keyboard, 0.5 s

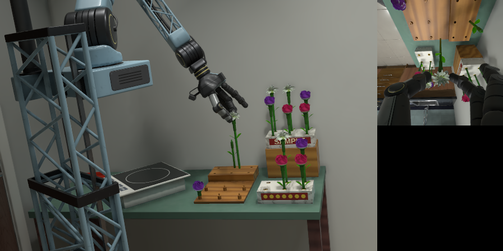R 111 371 1802, 45 88 -16, 39 -3 92, 40, tips 0 -33 176, 30 99 174, 0 31 178, -30 101 173. Camera 666, -3 21 98, 99 13 0

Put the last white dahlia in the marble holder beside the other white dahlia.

> d19 r2 s21 e21 x15
